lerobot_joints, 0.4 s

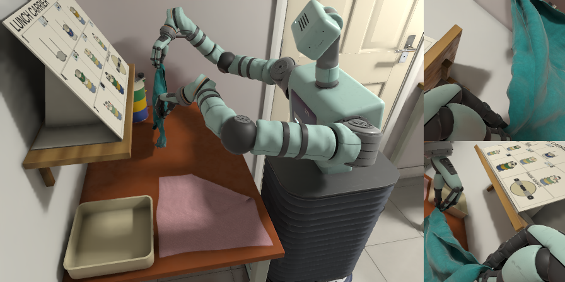R joints 60 67 5 81 130 -111 4, 573 -377 296, 22 16 -96, 61 75 26, 0, tips 13 33 105, 18 46 106, 4 44 106. L joints 110 22 -78 86 63 -73 89, 576 -166 197, 35 -11 -93, -78 51 -36, 0, tips 13 -32 106, 18 -44 106, 3 -42 106. Torso joints 174. Base. Camera 574 759 753, -15 -79 -59, -98 18 1
{"right_j1.pos": 59.9, "right_j2.pos": 67.1, "right_j3.pos": 5.1, "right_j4.pos": 80.5, "right_j5.pos": 129.9, "right_j6.pos": -110.9, "right_j7.pos": 3.6, "right_grip.pos": 0, "right_thumb_x.pos": 13.1, "right_thumb_y.pos": 32.8, "right_thumb_z.pos": 105.5, "right_index_x.pos": 17.6, "right_index_y.pos": 45.6, "right_index_z.pos": 106.2, "right_middle_x.pos": 3.7, "right_middle_y.pos": 43.9, "right_middle_z.pos": 106.3, "left_j1.pos": 109.8, "left_j2.pos": 22.2, "left_j3.pos": -77.6, "left_j4.pos": 86.3, "left_j5.pos": 63.1, "left_j6.pos": -73.1, "left_j7.pos": 89.4, "left_grip.pos": 0, "left_thumb_x.pos": 12.5, "left_thumb_y.pos": -32.5, "left_thumb_z.pos": 106.1, "left_index_x.pos": 17.6, "left_index_y.pos": -44.4, "left_index_z.pos": 106.1, "left_middle_x.pos": 3.3, "left_middle_y.pos": -42.3, "left_middle_z.pos": 106.4, "t1.pos": 174.4, "forward.pos": 0.0, "left.pos": 0.0, "turn_left.pos": 0.0}

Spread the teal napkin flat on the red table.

{"right_j1.pos": 39.0, "right_j2.pos": 64.3, "right_j3.pos": 17.5, "right_j4.pos": 95.7, "right_j5.pos": 128.1, "right_j6.pos": -106.8, "right_j7.pos": 2.9, "right_grip.pos": 0, "right_thumb_x.pos": 12.9, "right_thumb_y.pos": 41.9, "right_thumb_z.pos": 102.8, "right_index_x.pos": 17.2, "right_index_y.pos": 40.3, "right_index_z.pos": 104.4, "right_middle_x.pos": 3.8, "right_middle_y.pos": 40.3, "right_middle_z.pos": 104.7, "left_j1.pos": 105.0, "left_j2.pos": 19.7, "left_j3.pos": -81.1, "left_j4.pos": 92.1, "left_j5.pos": 59.8, "left_j6.pos": -77.9, "left_j7.pos": 99.5, "left_grip.pos": 0, "left_thumb_x.pos": 13.5, "left_thumb_y.pos": -45.3, "left_thumb_z.pos": 102.3, "left_index_x.pos": 16.9, "left_index_y.pos": -36.3, "left_index_z.pos": 103.2, "left_middle_x.pos": 3.7, "left_middle_y.pos": -37.6, "left_middle_z.pos": 104.2, "t1.pos": 175.7, "forward.pos": -0.1, "left.pos": 0.1, "turn_left.pos": 0.0}
